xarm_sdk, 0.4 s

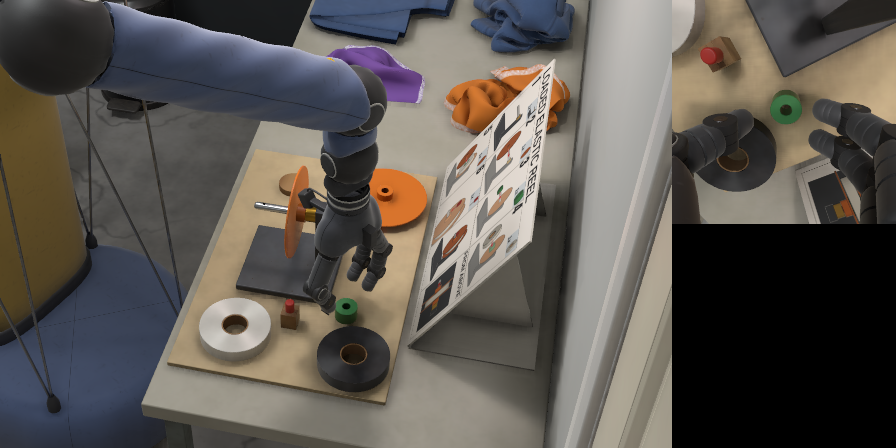R 762 -86 855, 0 0 -100, 15 99 0, 51, tips 0 -39 176, 15 34 177, -15 34 178. Base. Camera 1365 -1050 2097, -39 60 -70, 83 55 1
arm.set_servo_cartesian([762.1, -86.3, 855.2, 179.7, -0.1, 171.6])
arm.set_gripper_position(283)
arm.move_thumb(0.0, -38.7, 176.1)
arm.move_index(15.2, 34.4, 177.4)
arm.move_middle(-15.2, 34.5, 177.6)
base.move(0.0, 0.0, 0.0)

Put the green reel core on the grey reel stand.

arm.set_servo_cartesian([762.2, -86.7, 853.9, 179.8, 0.1, 171.7])
arm.set_gripper_position(314)
arm.move_thumb(0.0, -39.9, 176.8)
arm.move_index(15.2, 38.9, 178.2)
arm.move_middle(-15.2, 39.0, 178.3)
